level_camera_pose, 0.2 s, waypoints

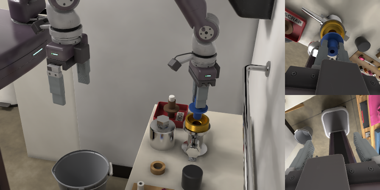R -159 440 744, 0 100 0, -40 0 -92, 94. L 170 577 911, 0 100 -1, 17 -1 -98, 23. Camera 758, 1 52 85, 100 -1 0
R460610436500600500460500408094 L542644478500600499517499402023

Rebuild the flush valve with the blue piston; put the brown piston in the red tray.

L543644478500600500517500402000
